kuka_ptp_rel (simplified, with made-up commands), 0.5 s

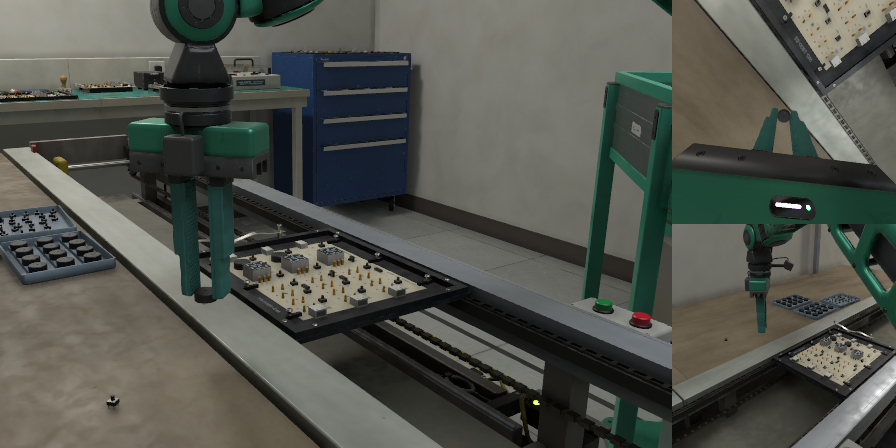R joints 66 51 -8 62 -17 66 -53, 543 -774 73, 0 0 -100, 6 100 0, 23. Camera 1159 -516 322, -94 -19 -27, -20 98 1

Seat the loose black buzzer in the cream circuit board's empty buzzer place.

PTP_REL {A1 3.00, A2 -5.50, A3 -9.11, A4 10.39, A5 -9.66, A6 -5.51, A7 -16.96}
GRIP(18.1)
